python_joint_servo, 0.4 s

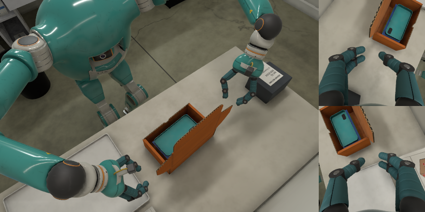R joints 128 77 -86 79 -52 68 -130, 639 -203 143, 16 52 -84, 92 -39 -6, 30, tips 0 -24 145, 12 23 146, -12 23 146. L joints 132 77 -91 81 -50 66 -129, 635 195 144, 16 -53 -83, -92 -39 7, 30, tips 0 24 145, 12 -23 146, -12 -23 146. Torso joints 295. Base. Camera 814 -232 794, -42 29 -86, 64 77 -5
right.servo_j([2.240, 1.344, -1.509, 1.384, -0.914, 1.195, -2.267])
right.gripper.move(0.030)
right.move_thumb(0.000, -0.024, 0.145)
right.move_index(0.012, 0.023, 0.146)
right.move_middle(-0.012, 0.023, 0.146)
left.servo_j([2.299, 1.348, -1.594, 1.414, -0.874, 1.150, -2.257])
left.gripper.move(0.030)
left.move_thumb(0.000, 0.024, 0.145)
left.move_index(0.012, -0.023, 0.146)
left.move_middle(-0.012, -0.023, 0.146)
torso.move(0.295)
base.move(0.000, 0.000, 0.000)

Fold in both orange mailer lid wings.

right.servo_j([2.207, 1.205, -1.448, 1.182, -0.882, 1.310, -2.565])
right.move_thumb(0.000, -0.025, 0.146)
right.move_middle(-0.012, 0.022, 0.147)
left.servo_j([2.255, 1.210, -1.525, 1.208, -0.838, 1.268, -2.556])
